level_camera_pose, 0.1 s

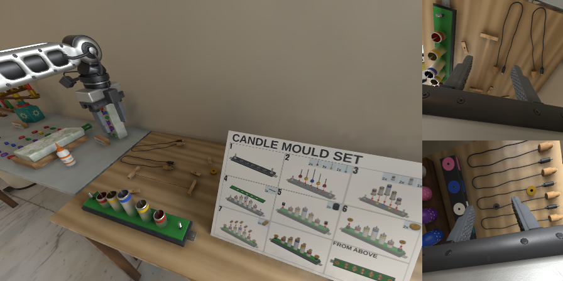R 743 283 87, 42 90 -12, -29 0 -96, 61. L -319 236 432, 1 100 0, 25 -1 97, 64. Base. Camera 1245, 0 58 82, 100 0 0
R686571272542590488471500404061 L420559358501600500525499597064 B500500500

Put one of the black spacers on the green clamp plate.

R686571271542590488471500404061 L420559358500600500525500597064 B500500512
